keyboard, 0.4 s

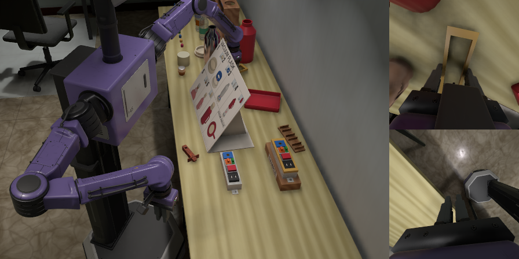R -101 1043 754, 0 100 -1, -94 0 35, 13. L 192 1159 1762, 0 100 0, 53 0 -85, 55. Base. Camera 1185, 0 67 75, 100 0 0

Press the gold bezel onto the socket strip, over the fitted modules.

L> d26 r45 s60 q13 x10
